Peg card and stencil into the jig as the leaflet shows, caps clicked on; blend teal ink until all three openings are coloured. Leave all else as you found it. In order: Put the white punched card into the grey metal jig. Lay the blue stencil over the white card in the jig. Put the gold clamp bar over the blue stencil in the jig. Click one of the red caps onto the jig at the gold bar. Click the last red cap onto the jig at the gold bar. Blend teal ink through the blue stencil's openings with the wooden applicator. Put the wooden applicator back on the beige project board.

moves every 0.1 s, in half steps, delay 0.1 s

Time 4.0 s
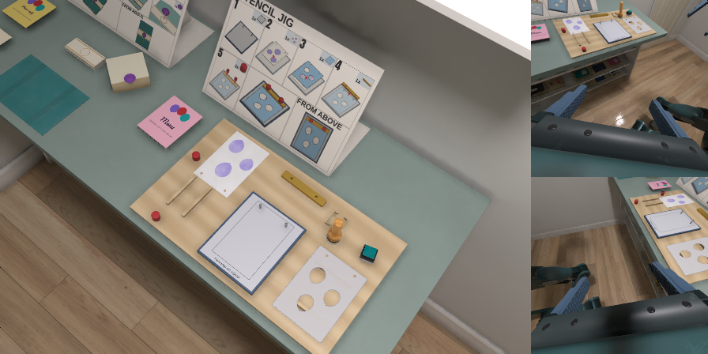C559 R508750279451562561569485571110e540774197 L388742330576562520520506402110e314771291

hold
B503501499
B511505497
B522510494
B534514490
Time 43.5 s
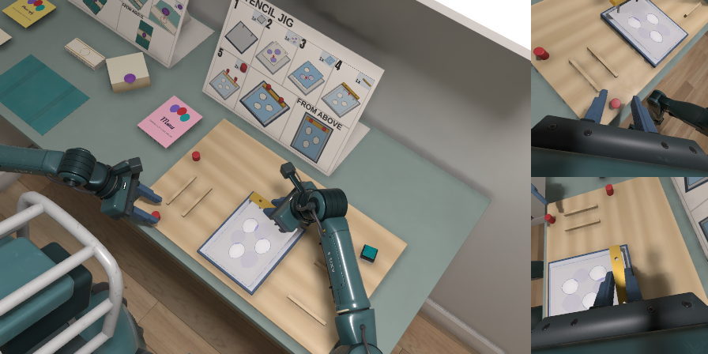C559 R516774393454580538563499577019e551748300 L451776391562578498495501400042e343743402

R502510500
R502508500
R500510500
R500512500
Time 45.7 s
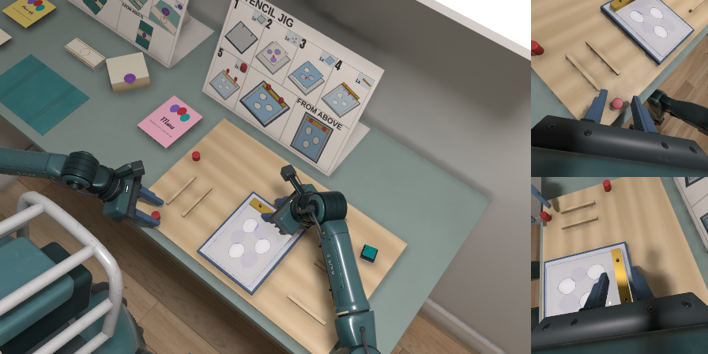C559 R517773392456580540566499575048e552746298 L451782392562578497495500400041e342745401

R541470477502532498500
R537480480502528498500
R528486486502520498500
R513492492502512500500
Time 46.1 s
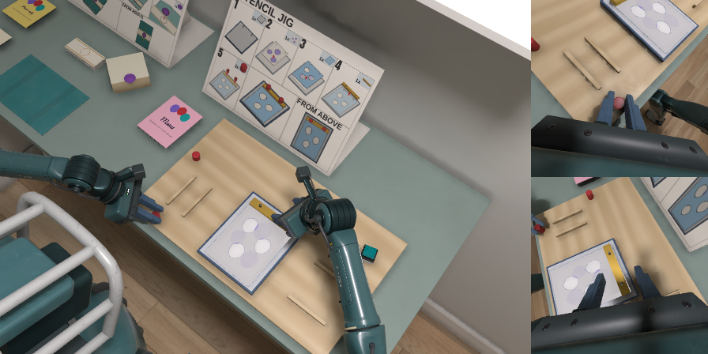C559 R525767388466581549580497560052e554744289 L451783391562578497495500400019e342746401

R504498497
hold
hold
R509494495500506500500 L500484500
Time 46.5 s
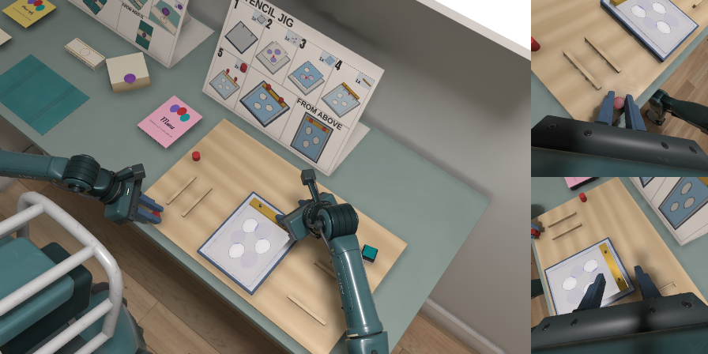C559 R526766387468580551582496557052e554744288 L451783392562578497495500400019e342746401

R522488488500516498500 L506468499
R535482480502526498500 L536466496500498500500
R545478475502532498500 L568472496498496500500
R550476472504536499500 L588480494500496500500e601504539
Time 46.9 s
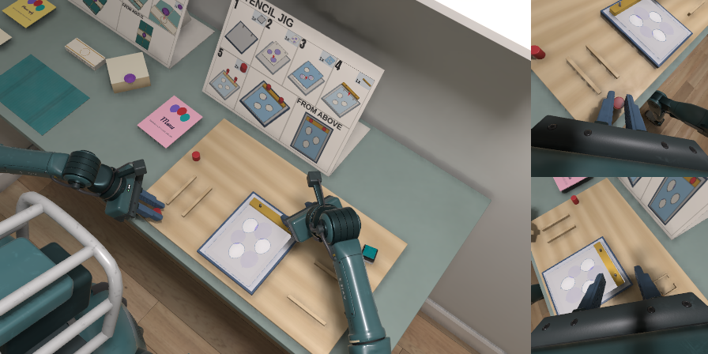C559 R532763384477580555589495545052e556741282 L456777391562578497496500400019e352746405

R548474472506536499500e505480451 L594488494500494500500
R548474472508536501500 L596492493502494500500
R548474472513534504500 L596492495502494500500
R548474472515532504500 L596492495500494500500
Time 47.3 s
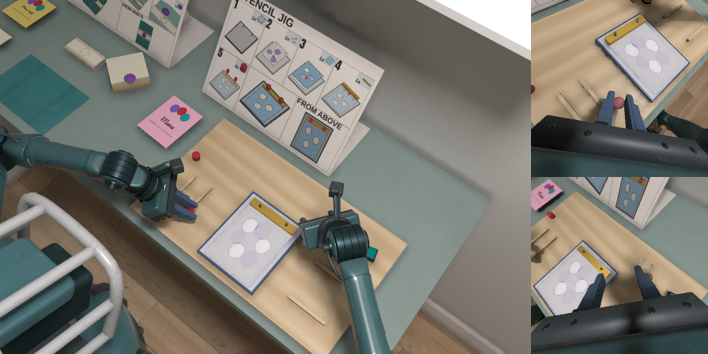C559 R542757378493577564598494518052e556738271 L477775390562579500500500400019e375747411

R546474473515532504500 L596492493500494498500
R546472473515534506500 L596492493500494498500
R548474472515534506500 L596494493502494500500
R548476472515532504500 L596494495502494500500
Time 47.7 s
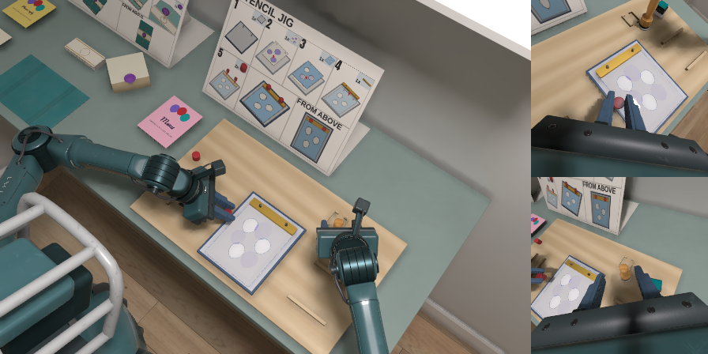C559 R553752372507569572600497493052e555736260 L498773389562579502504500400019e397746409

R545480475513530504500 L598492495500494498500
R528496484509520503500 L598492495500494498500
R513510492 L590494494502494500500
R504512497 L560502497
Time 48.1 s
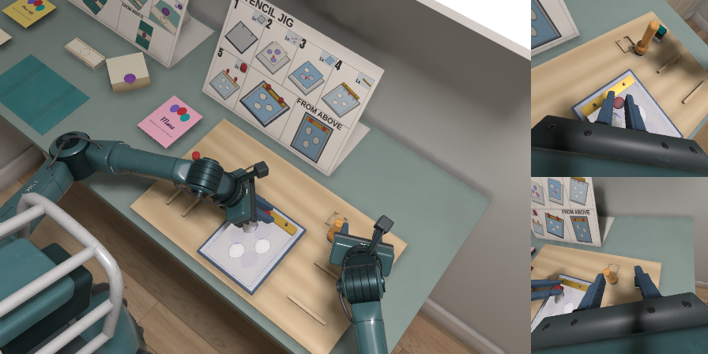C559 R561749367519563575597501475052e553735254 L519772388561579505509500400019e417743403

R500506500500500500500 L528508500500498498500
L510508502500498498500
L504504501
L502502500
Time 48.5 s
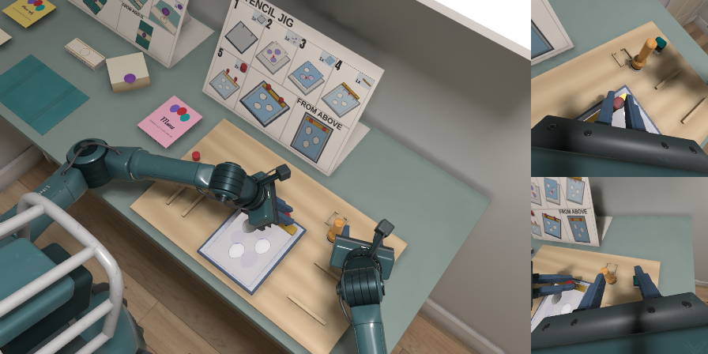C559 R561750367519563575597501475052e553735253 L526773387561579507510500401019e420743401

hold
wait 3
L502506498
L503510495500500498500
L504512497
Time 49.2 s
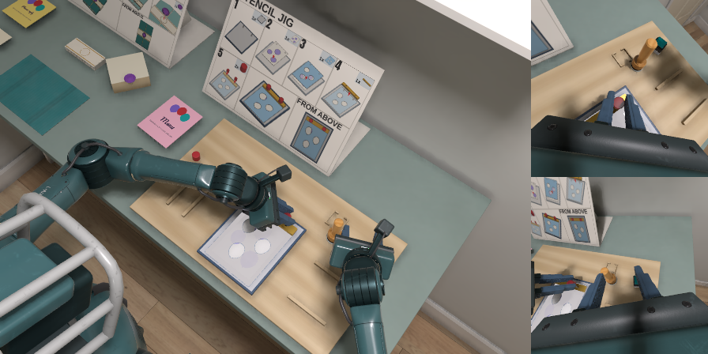C559 R561750367519563575597501475052e553735254 L526774387562579507510500401019e420744401

L500510500
L500510500
L500512500
L500516500
